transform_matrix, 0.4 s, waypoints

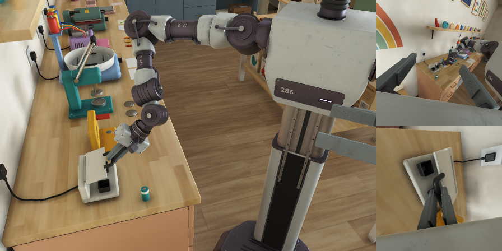R 392 -532 1005, 52 -51 -68, 48 -48 73, 12. L 451 81 1422, -4 -100 -7, -99 5 -11, 104. Camera 922 78 1733, -69 -40 -61, -49 87 0
right matrix: 0.703 0.484 0.521 0.392 0.711 -0.480 -0.514 -0.532 0.001 0.732 -0.682 1.005; gripper: 0.012
left matrix: -0.115 -0.992 -0.043 0.451 -0.065 0.051 -0.997 0.081 0.991 -0.111 -0.071 1.422; gripper: 0.104

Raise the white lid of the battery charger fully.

right matrix: 0.705 0.484 0.519 0.414 0.709 -0.482 -0.515 -0.555 0.001 0.731 -0.683 1.053; gripper: 0.011
left matrix: -0.115 -0.992 -0.043 0.452 -0.065 0.051 -0.997 0.081 0.991 -0.112 -0.070 1.422
